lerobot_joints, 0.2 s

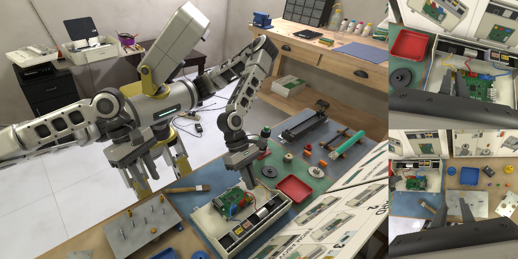R joints 139 64 -96 124 -72 90 48, 371 -221 1039, 45 11 -88, 24 -97 0, 30. L joints 137 19 -127 114 -94 55 92, 479 66 912, 59 0 -81, -2 -100 -1, 11. Torso joints 256. Base. Camera 741 -373 1503, -61 49 -62, 61 79 1
{"right_j1.pos": 138.7, "right_j2.pos": 64.2, "right_j3.pos": -96.3, "right_j4.pos": 123.6, "right_j5.pos": -71.6, "right_j6.pos": 90.1, "right_j7.pos": 47.5, "right_grip.pos": 27, "left_j1.pos": 137.0, "left_j2.pos": 18.8, "left_j3.pos": -127.4, "left_j4.pos": 114.3, "left_j5.pos": -94.2, "left_j6.pos": 54.9, "left_j7.pos": 92.0, "left_grip.pos": 10, "t1.pos": 256.2, "forward.pos": 0.0, "left.pos": 0.0, "turn_left.pos": 0.0}

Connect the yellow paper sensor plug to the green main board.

{"right_j1.pos": 138.7, "right_j2.pos": 64.2, "right_j3.pos": -96.3, "right_j4.pos": 123.5, "right_j5.pos": -71.6, "right_j6.pos": 90.2, "right_j7.pos": 47.5, "right_grip.pos": 27, "left_j1.pos": 136.6, "left_j2.pos": 14.5, "left_j3.pos": -128.8, "left_j4.pos": 121.8, "left_j5.pos": -117.8, "left_j6.pos": 59.2, "left_j7.pos": 115.5, "left_grip.pos": 0, "t1.pos": 255.3, "forward.pos": 0.0, "left.pos": 0.0, "turn_left.pos": 0.0}
